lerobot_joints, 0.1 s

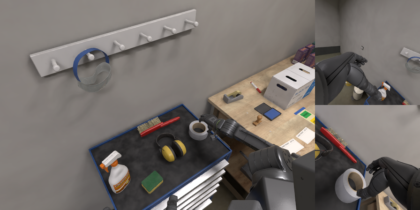R joints -48 22 52 122 18 -46 32, 236 -599 121, 17 -29 -94, 65 -68 33, 56, tips 12 4 105, 17 73 106, 4 74 106, -11 74 102, -23 76 92. L joints 157 46 -91 120 -80 72 -52, 365 43 664, 35 -73 -59, -91 -42 -2, 81, tips 13 10 103, 18 -89 104, 3 -90 105, -11 -90 102, -24 -88 86. Torso joints 945. Camera 310 134 977, 18 -69 -70, -97 -22 -3
{"right_j1.pos": -48.2, "right_j2.pos": 22.3, "right_j3.pos": 51.5, "right_j4.pos": 121.5, "right_j5.pos": 18.3, "right_j6.pos": -45.9, "right_j7.pos": 31.6, "right_grip.pos": 70, "right_thumb_x.pos": 12.2, "right_thumb_y.pos": 4.4, "right_thumb_z.pos": 104.5, "right_index_x.pos": 17.4, "right_index_y.pos": 73.3, "right_index_z.pos": 105.5, "right_middle_x.pos": 3.5, "right_middle_y.pos": 73.6, "right_middle_z.pos": 105.5, "right_ring_x.pos": -10.7, "right_ring_y.pos": 74.1, "right_ring_z.pos": 102.2, "right_little_x.pos": -23.1, "right_little_y.pos": 75.5, "right_little_z.pos": 91.5, "left_j1.pos": 156.5, "left_j2.pos": 45.8, "left_j3.pos": -91.2, "left_j4.pos": 119.9, "left_j5.pos": -79.8, "left_j6.pos": 72.2, "left_j7.pos": -51.6, "left_grip.pos": 100, "left_thumb_x.pos": 12.6, "left_thumb_y.pos": 10.3, "left_thumb_z.pos": 103.3, "left_index_x.pos": 17.7, "left_index_y.pos": -89.0, "left_index_z.pos": 104.3, "left_middle_x.pos": 3.3, "left_middle_y.pos": -89.5, "left_middle_z.pos": 105.3, "left_ring_x.pos": -10.6, "left_ring_y.pos": -90.1, "left_ring_z.pos": 102.1, "left_little_x.pos": -23.7, "left_little_y.pos": -87.9, "left_little_z.pos": 85.7, "t1.pos": 944.9}

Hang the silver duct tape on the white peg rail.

{"right_j1.pos": -47.8, "right_j2.pos": 22.2, "right_j3.pos": 51.1, "right_j4.pos": 120.9, "right_j5.pos": 17.9, "right_j6.pos": -45.4, "right_j7.pos": 31.5, "right_grip.pos": 63, "right_thumb_x.pos": 12.2, "right_thumb_y.pos": 9.4, "right_thumb_z.pos": 104.5, "right_index_x.pos": 17.4, "right_index_y.pos": 69.3, "right_index_z.pos": 105.5, "right_middle_x.pos": 3.5, "right_middle_y.pos": 68.6, "right_middle_z.pos": 105.5, "right_ring_x.pos": -10.7, "right_ring_y.pos": 69.1, "right_ring_z.pos": 102.2, "right_little_x.pos": -23.1, "right_little_y.pos": 70.6, "right_little_z.pos": 91.6, "left_j1.pos": 156.5, "left_j2.pos": 45.8, "left_j3.pos": -91.2, "left_j4.pos": 119.9, "left_j5.pos": -79.8, "left_j6.pos": 72.2, "left_j7.pos": -51.6, "left_grip.pos": 100, "left_thumb_x.pos": 12.6, "left_thumb_y.pos": 10.3, "left_thumb_z.pos": 103.3, "left_index_x.pos": 17.7, "left_index_y.pos": -89.0, "left_index_z.pos": 104.3, "left_middle_x.pos": 3.3, "left_middle_y.pos": -89.5, "left_middle_z.pos": 105.3, "left_ring_x.pos": -10.6, "left_ring_y.pos": -90.1, "left_ring_z.pos": 102.1, "left_little_x.pos": -23.7, "left_little_y.pos": -87.9, "left_little_z.pos": 85.7, "t1.pos": 944.9}
